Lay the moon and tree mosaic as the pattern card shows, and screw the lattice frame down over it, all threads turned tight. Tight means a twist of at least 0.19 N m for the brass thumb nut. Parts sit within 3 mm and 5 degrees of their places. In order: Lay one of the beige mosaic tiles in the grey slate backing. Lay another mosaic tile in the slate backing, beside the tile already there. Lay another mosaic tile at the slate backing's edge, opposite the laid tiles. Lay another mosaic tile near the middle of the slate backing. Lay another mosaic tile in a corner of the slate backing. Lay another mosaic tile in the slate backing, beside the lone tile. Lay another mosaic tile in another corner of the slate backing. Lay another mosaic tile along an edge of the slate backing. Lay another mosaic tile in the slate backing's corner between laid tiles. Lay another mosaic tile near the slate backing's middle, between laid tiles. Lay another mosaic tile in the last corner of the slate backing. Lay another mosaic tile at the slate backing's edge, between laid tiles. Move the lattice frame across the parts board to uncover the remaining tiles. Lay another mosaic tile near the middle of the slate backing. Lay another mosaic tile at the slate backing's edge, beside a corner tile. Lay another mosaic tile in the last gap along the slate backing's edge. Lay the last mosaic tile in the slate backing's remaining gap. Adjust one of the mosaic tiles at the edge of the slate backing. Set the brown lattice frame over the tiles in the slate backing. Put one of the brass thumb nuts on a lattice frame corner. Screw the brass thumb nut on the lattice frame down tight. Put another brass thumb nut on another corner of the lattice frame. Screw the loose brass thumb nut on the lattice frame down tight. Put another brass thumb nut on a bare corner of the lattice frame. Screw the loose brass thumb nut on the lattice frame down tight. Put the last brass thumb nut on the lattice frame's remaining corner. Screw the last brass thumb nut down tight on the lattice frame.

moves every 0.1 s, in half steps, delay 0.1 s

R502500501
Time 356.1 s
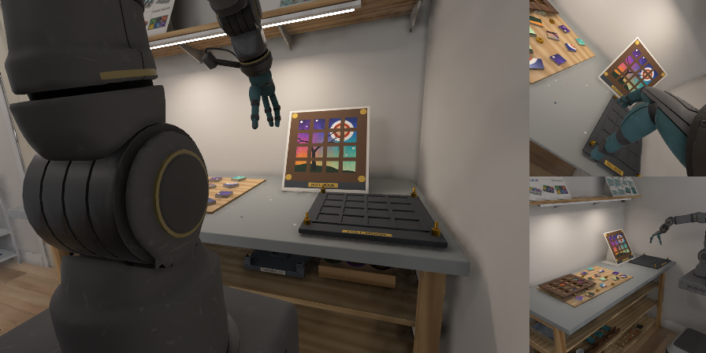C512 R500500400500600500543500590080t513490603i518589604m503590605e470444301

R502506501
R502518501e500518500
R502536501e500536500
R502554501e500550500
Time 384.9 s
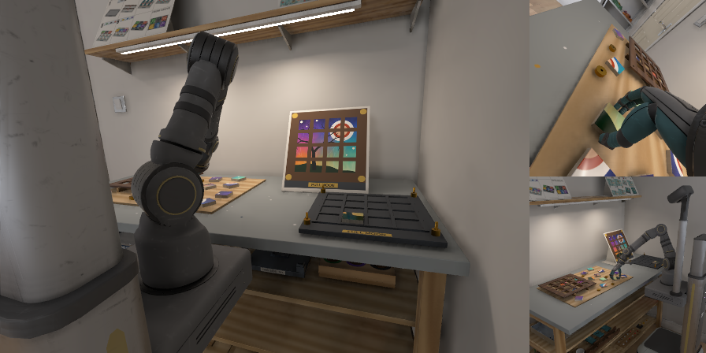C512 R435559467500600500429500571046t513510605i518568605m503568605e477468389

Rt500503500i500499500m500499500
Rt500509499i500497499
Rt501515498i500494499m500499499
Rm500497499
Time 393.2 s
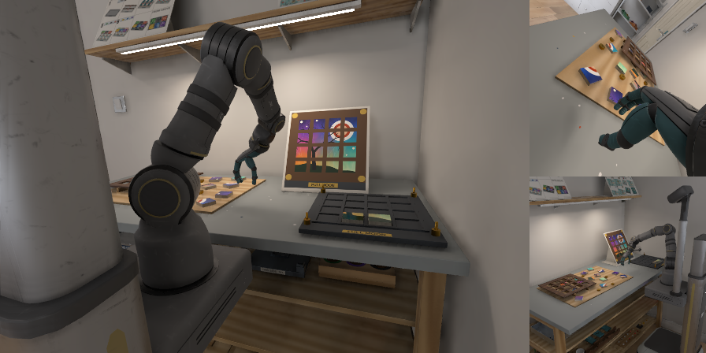C512 R475546465500600500414500551049t512508604i517570605m503570605e489471380

R393526581500452500500
R417534563500464500500
R453528537502478501500
R479514517
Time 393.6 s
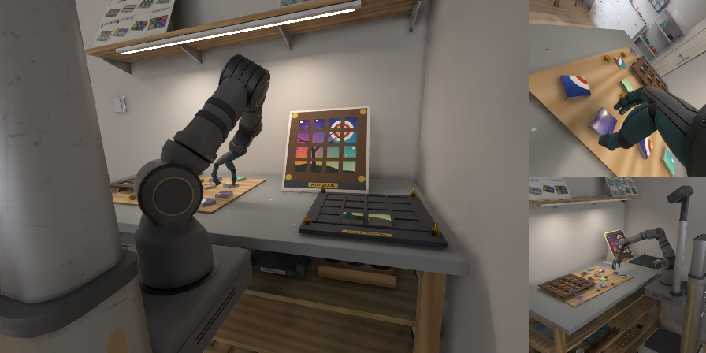C512 R462551476500600499405501532049t512508604i517570605m503570605e491480396

R497502503502498501500
hold
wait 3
R502498499
hold
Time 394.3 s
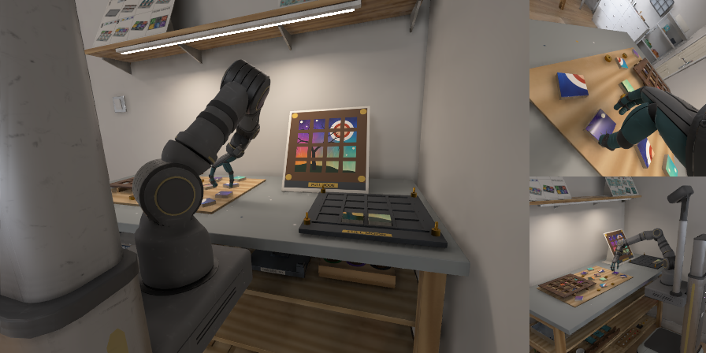C512 R462551476500600500405500531049t512508604i517570605m503570605e491481396

hold
hold
R502514501t500498500i500503500m500502500
R504528501t500496500i500505500m500504500
R506538502
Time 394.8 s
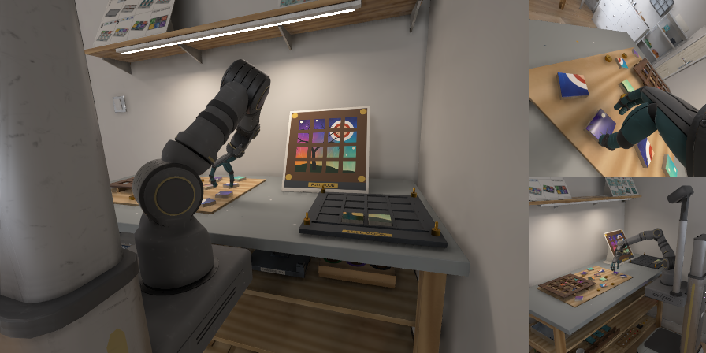C512 R462552476500600500405500531051t512507604i517571605m503571605e492481397

R504538501
R502526501
hold
hold
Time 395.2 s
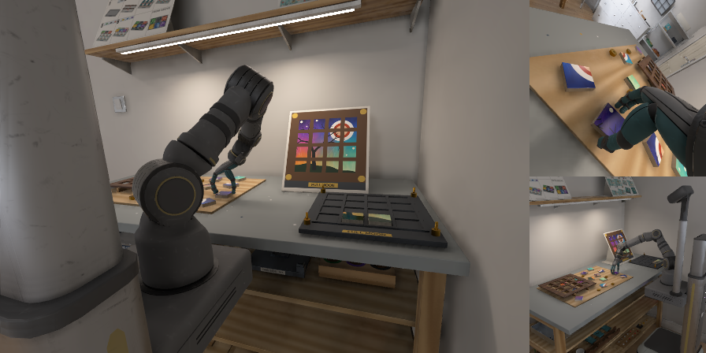C512 R462558476500600500405500532057t512505604i517574605m503574605e493483398

hold
Rt500504500i500496500m500497500
Rt500506500i500494500m500495500
Rt500506500i500494500
Rt500505500i500495500m500495500
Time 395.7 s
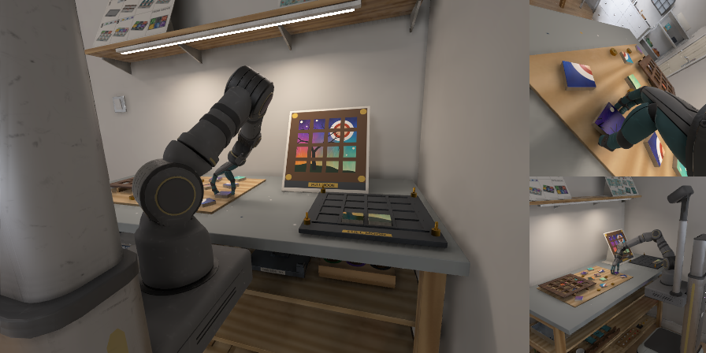C512 R462558476500600500405500532048t512509604i517570605m503570605e493483398

Rt500505500i500495500m500495500
Rt500499500i501500500m500495500
Rt501504500i500498500m500499500
Rt501510499i500495499m500499499
R501496498t501515498i500492499m501498499
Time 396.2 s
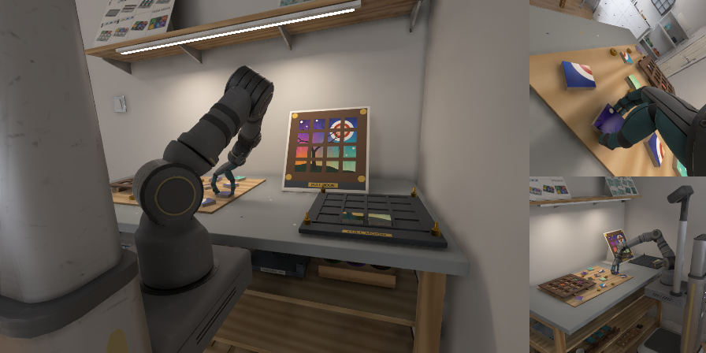C512 R462558476500600500405500532045t513510604i518567605m503568605e493483398

R501476498t501513498
R507452498499502502500t500513498i500491499m500495499
R529432491499512502500
R560426483499526502500
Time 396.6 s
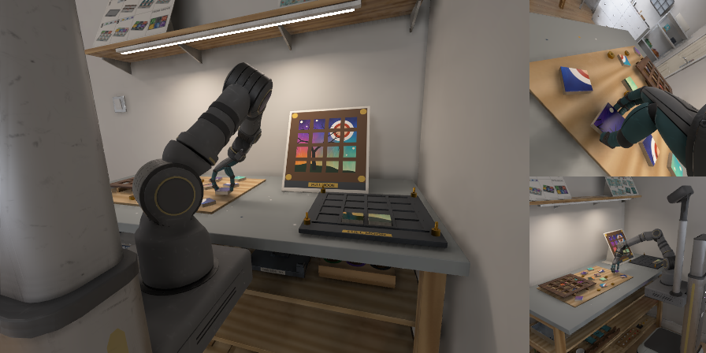C512 R464552476500600500406500533043t512512604i518567605m503568605e492481396

R599444471500542500500
R626470461500554500500
R644492456498562499500
R649500455498566499500
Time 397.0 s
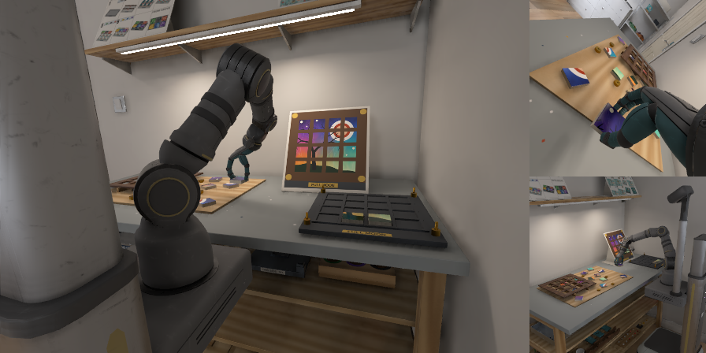C512 R483545470499600500420499560043t512512604i518567605m503568605e492474383

R649500455498566499500
R649500455500566500500
R649500455500566500500
R651500454500566500500
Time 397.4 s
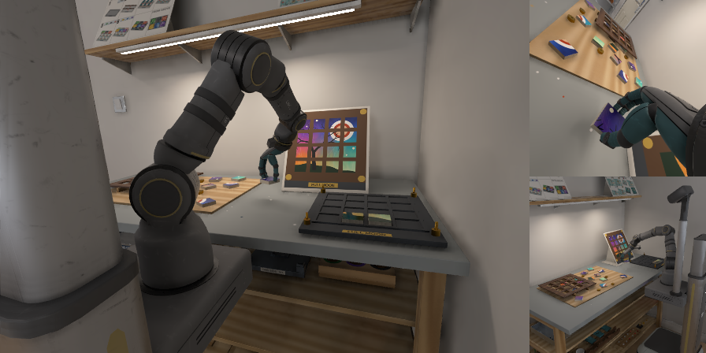C512 R510545461499600500450499587043t512512604i518567605m503568605e492472375

R649500453498564499500
R649500455498564499500
R648500457499566498500t502513499
R649502455501566498500
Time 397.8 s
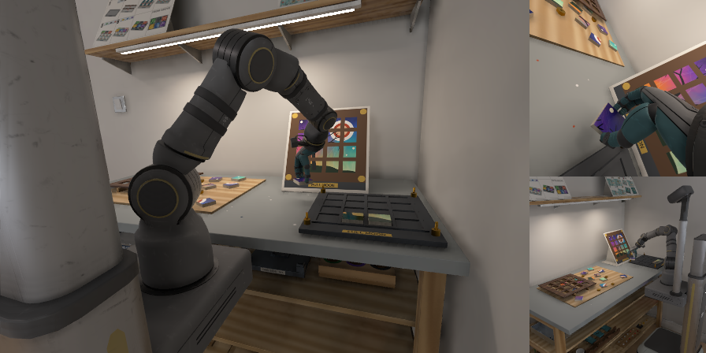C512 R536545453499600500487500599043t512512604i518567605m503568605e494473372

R649508455501566498500
R644516456501564498500
R621526464499554498500
R592534473499542498500
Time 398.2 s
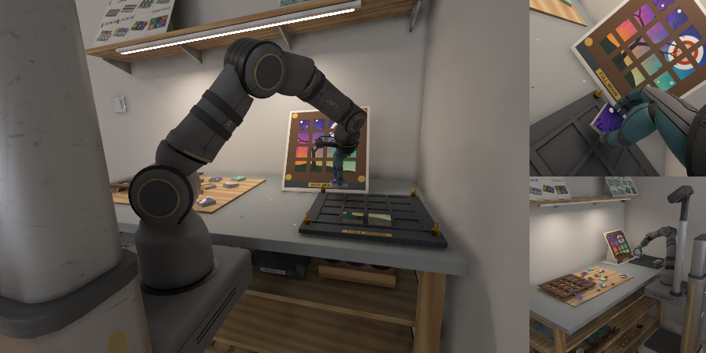C512 R561547445499600500526500597043t513512605i518567605m503568605e498477373

R554526485498524499500
R524514494
R506502500501502498500
hold
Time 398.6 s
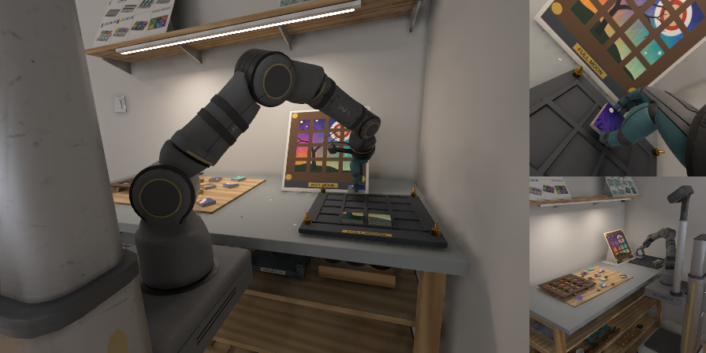C512 R568551442499600500536500593043t513512605i518567605m503568605e501479374

R499500502
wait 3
R498500501
Rt500513498
R498500501
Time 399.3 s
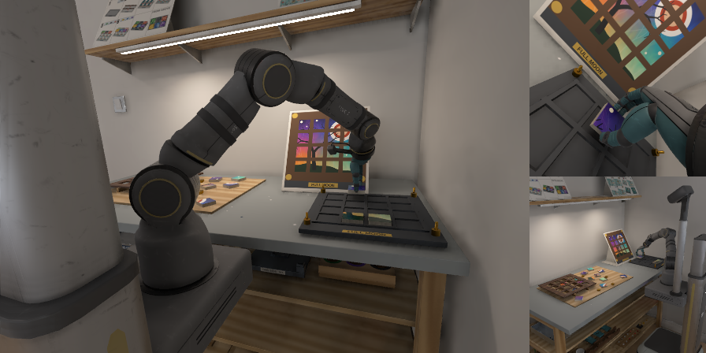C512 R568551443500600500536500593043t513512605i518567605m503568605e501479374

hold
hold
R499512502
R499526504
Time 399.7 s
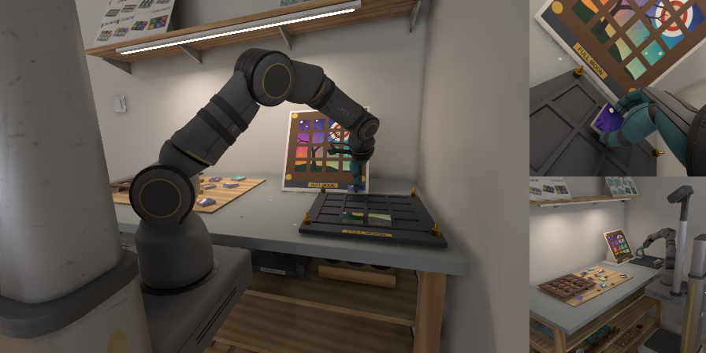C512 R568551443500600500536500593043t513512605i518567605m503568605e501479374

R499532504
R498528501
R499516502500502500500
hold
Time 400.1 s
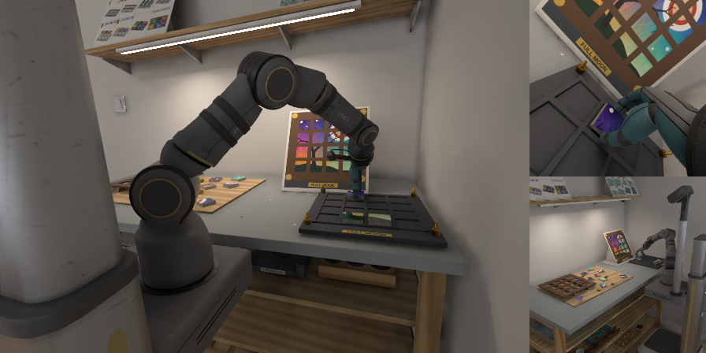C512 R567556443500600500536500593043t513512605i518567605m503568605e502481374

hold
hold
R500502500t500507500i500496500m500498500
Rt500501500i500501500m500500501
Rt500499500m500501500
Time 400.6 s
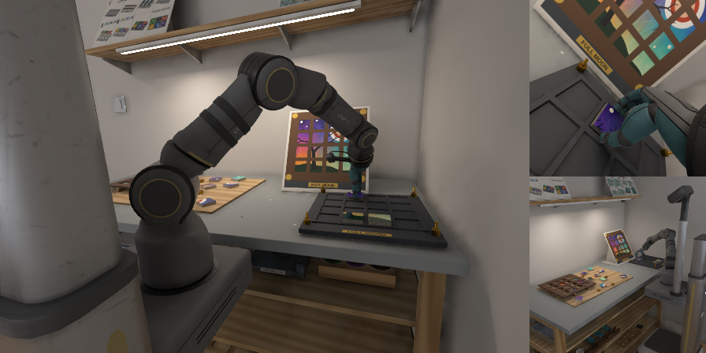C512 R567557443500600500537500593045t512510605i518568605m503568605e502481374

Rt500499500i500501500m500502500
Rt500498500i500502500m500502499
hold
Rm500501500
hold
R499496502
R499494502
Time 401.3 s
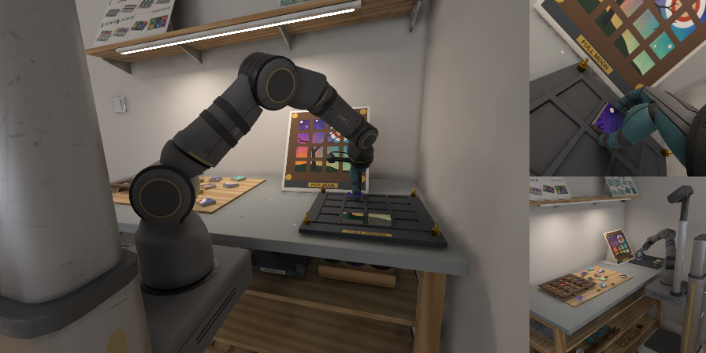C512 R567557443500600500537500593049t512508605i518570605m503571605e502481374

R500482500
R500462500
R486446507500502500500
R461442521500504500500
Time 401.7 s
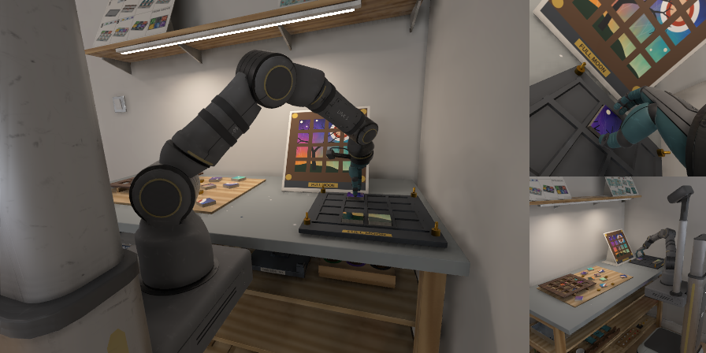C512 R567551443500600500537500593049t512508605i518570605m503571605e500479374

R423456539499508502500
R391476558500514500500
R368490568500518500500
R359498572500518500500
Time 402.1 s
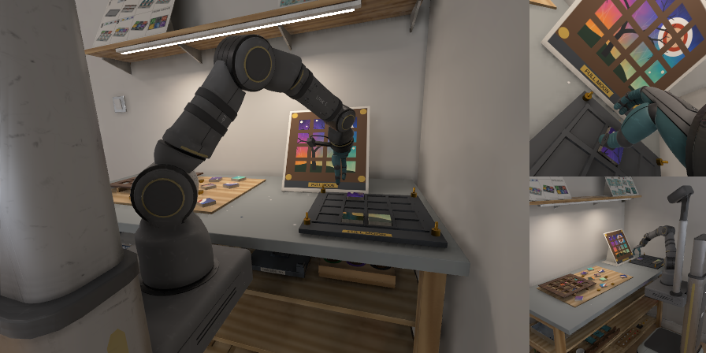C512 R550546452500600500544500590049t512508605i518570605m503571605e489470378

R357498571499518502500
R358500574499518502500
R358498574500518500500
R358498574500518500500
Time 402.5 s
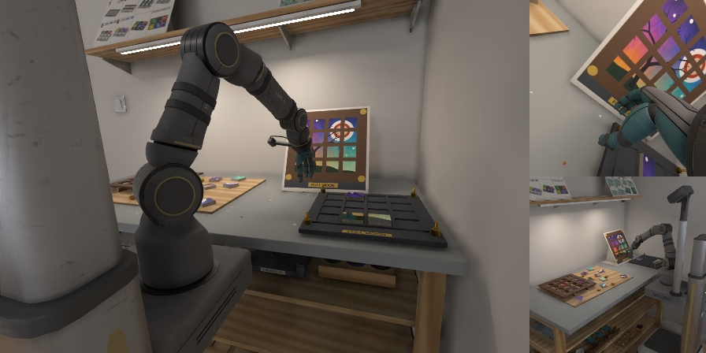C512 R522546467500600500554500584049t512508605i518570605m503571605e474465383

R356498573500518500500
R356500573499520502500
R356498575500520500500
R356498573500520500500e460512541
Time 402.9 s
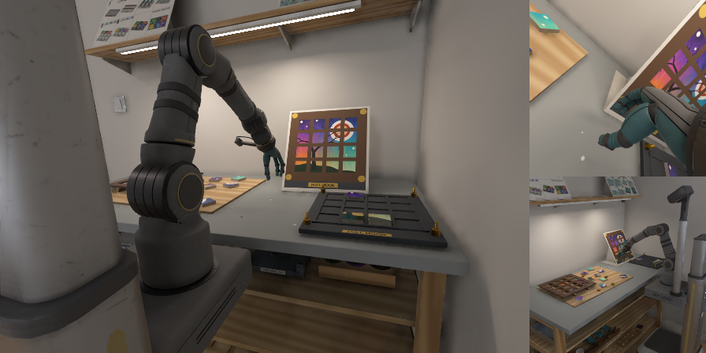C512 R500546478500600499563501578049t512508605i518570605m503571605e463465389

R356498573500518500500
R358500574502518501500
R358500574502518501500
R358500574502520501500
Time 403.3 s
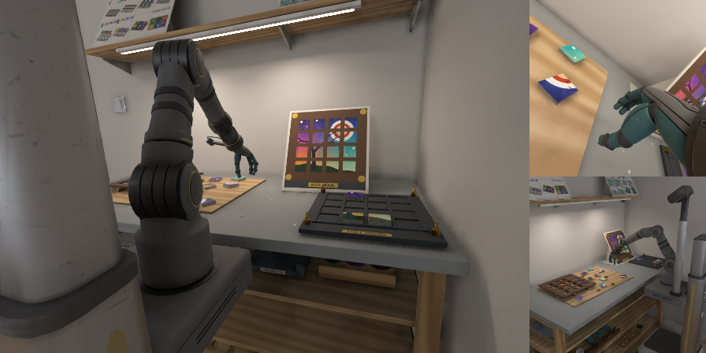C512 R475546492500600500571500570049t512508605i518570605m503571605e457469399

R357502571500520500500
R356510573500518500500
R371520565500516500500
R395532553502512501500
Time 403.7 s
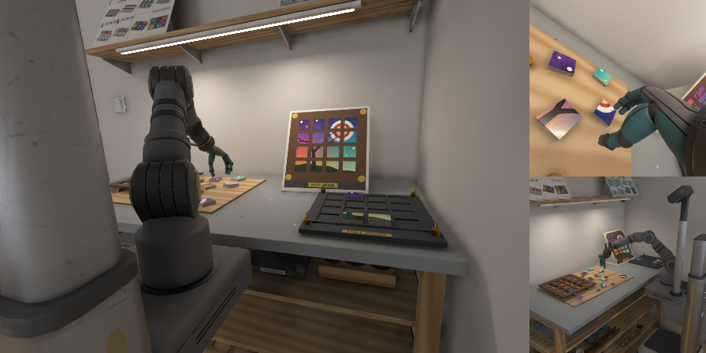C512 R450547505500600499579500562049t512508605i518570605m503571605e447480412

R431530535502508501500
R466520518
hold
hold
